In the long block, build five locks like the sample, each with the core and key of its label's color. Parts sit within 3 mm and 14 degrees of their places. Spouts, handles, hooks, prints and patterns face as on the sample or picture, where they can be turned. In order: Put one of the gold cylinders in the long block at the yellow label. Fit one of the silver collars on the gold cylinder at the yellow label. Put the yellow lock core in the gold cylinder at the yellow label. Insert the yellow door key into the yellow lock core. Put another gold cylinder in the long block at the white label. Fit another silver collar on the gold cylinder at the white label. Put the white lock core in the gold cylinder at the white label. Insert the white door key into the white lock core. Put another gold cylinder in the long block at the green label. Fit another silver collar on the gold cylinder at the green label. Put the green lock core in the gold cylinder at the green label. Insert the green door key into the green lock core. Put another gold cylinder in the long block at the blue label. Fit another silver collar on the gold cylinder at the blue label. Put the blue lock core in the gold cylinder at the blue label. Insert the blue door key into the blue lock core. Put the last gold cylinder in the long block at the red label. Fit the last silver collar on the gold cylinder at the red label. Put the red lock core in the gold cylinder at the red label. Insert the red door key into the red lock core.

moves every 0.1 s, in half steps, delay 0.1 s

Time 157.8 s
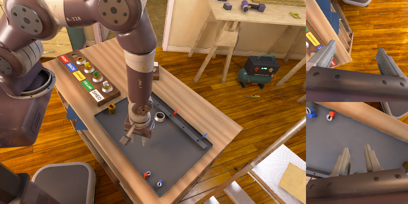C549 R495660330500600499404501530035e483534332 L346618405500600499401500489094e333504367

R559502403
R554512410
R551522419499502498497
R541538435
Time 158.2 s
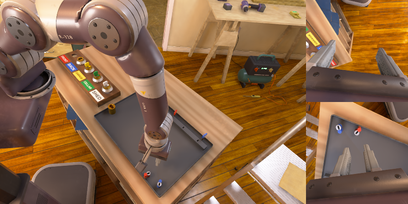C549 R508661310500600501405500530032e483539319 L347618405500600499401500489094e333504367

R529550452
R516550472
R506538488
R500518497
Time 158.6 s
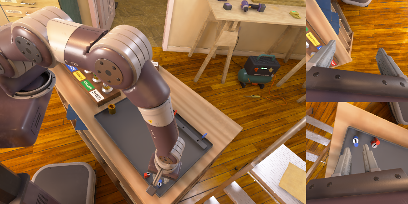C549 R515670300500600501405500531029e485551312 L347618405500600499401500489094e333504367

hold
R498498501
hold
hold
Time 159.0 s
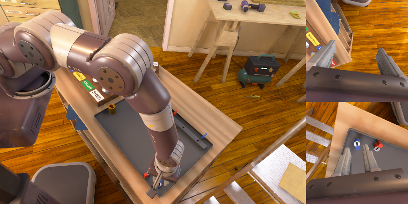C549 R515673299500600500405500531029e486553312 L346618405500600499401500489094e333504367

hold
hold
R500498503
hold
hold
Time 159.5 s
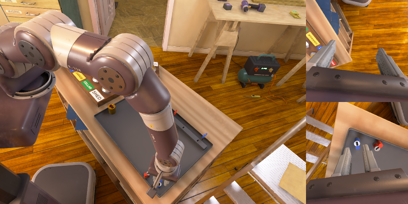C549 R515673300500600500405500531029e486553312 L346618405500600499401500489094e333504367

R497500500
R497508500
R496516498500502500500
R496528498
R496536498
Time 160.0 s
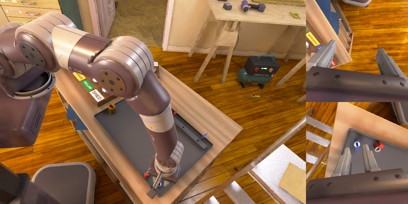C549 R515675299500600500405500532029e486555312 L346618405500600499401500489094e333504367

R496534498
R497522500
R498510501
R498502501
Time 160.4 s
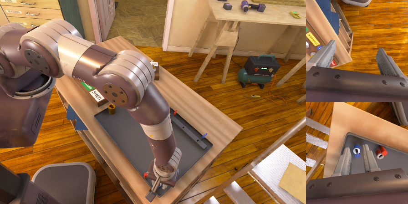C549 R515682299500600500405500532029e487561311 L347618405500600499401500489094e333504367

hold
R497498500500502500478
hold
R498498501
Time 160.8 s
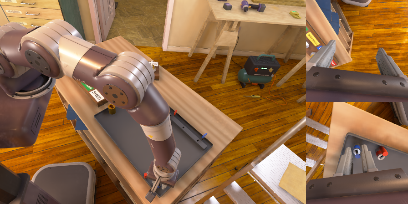C549 R515682299500600500405500533015e487562311 L346618405500600499401500489094e333504367

hold
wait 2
R498482501
R498464501
R495434504
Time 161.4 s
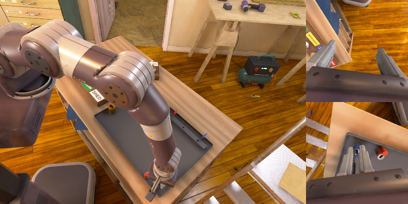C549 R515681299500600500406500533014e487561311 L347618405500600499401500489094e333504367

R490412513
R479404532500502500500
R465410550501504502500
R451430571501506502500
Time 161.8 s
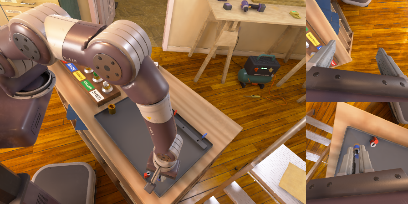C549 R513665302501600500406501534014e484545314 L346618405500600499401500489094e333504367

R442452586501508502500
R439472594501508502500
R438486596501508502500
R435496596501508502500
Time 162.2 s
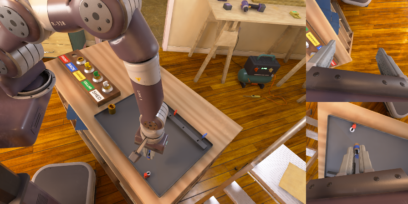C549 R504655316501600500407501538014e480531325 L346618405500600499401500489094e333504367

R434498597501508502500
R432498599501508502500
R434498597500508500500
R435500596500508500500e491496589
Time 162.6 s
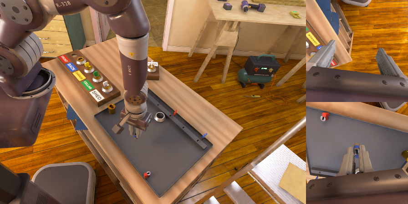C549 R489654338501600500410501544014e478527339 L346618405500600499401500489094e333504367

R438498596501508502500
R438496596501508502500
R435498596501508502500
R433500596503508500500
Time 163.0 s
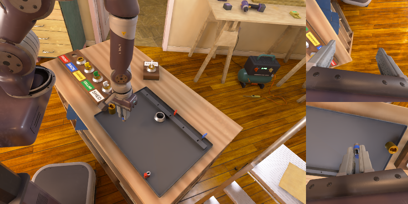C549 R476654359500600499413501549014e474527359 L346618405500600499401500489094e333504367

R434500597503508500500
R435498596503508500500
R437498595501508502500
R435498596501508502500
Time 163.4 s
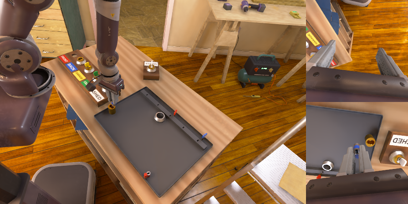C549 R463654379501600499416501554014e463527380 L346618405500600499401500489094e333504367

R437498595503508500500
R437498595503508500500
R439498591501508502500
R451498574501508502500e449502548 Le499500498
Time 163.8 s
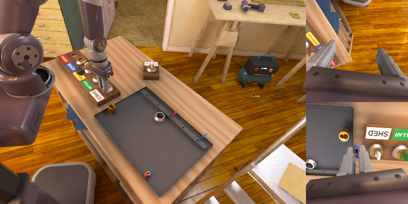C549 R450654399501600499419501559014e447527395 L346618405500600499401500489094e333504367

R463496557
R473494547502504499500
R473496544
R470496543500504500500
